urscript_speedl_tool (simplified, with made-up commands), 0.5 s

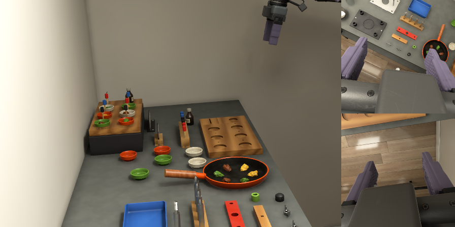R 335 333 1853, -24 97 -2, -7 0 100, 73. L 397 126 1184, -67 71 -24, -34 0 94, 94. Base. Camera 673, -2 30 95, 100 7 0

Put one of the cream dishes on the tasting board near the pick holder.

right: speedl(in_tool([0.000, 0.000, 0.000, 0.00, 0.00, 0.00]), a=5)
right: rq_move(57)
left: speedl(in_tool([0.000, 0.000, 0.000, 0.00, 0.00, 0.00]), a=5)
left: rq_move(0)
set_base([0.106, 0.054, 0.047])
